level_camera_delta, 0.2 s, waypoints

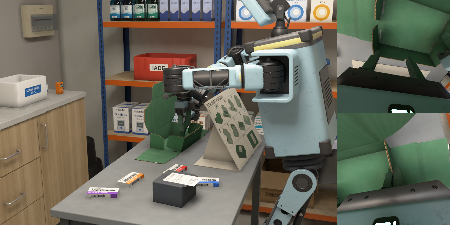R 69 604 2085, -36 92 16, 42 0 91, 2. L 68 529 1896, 3 100 2, 43 -3 90, 72. Base. Camera 641, 0 24 97, 100 1 0

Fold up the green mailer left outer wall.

R501510500498500498498 L545528475493500492500 B500500500
